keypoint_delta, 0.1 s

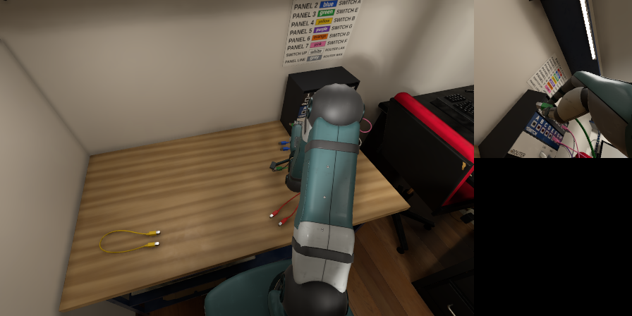R 227 569 662, 16 33 93, 7 -94 33, 0, tips 16 35 125, 16 57 125, 7 45 63. Base. Head -15 49. Camera 1562, 0 75 66, 100 0 0

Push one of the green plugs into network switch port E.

R552506516533484498532493493t501514496i502487495m500500501
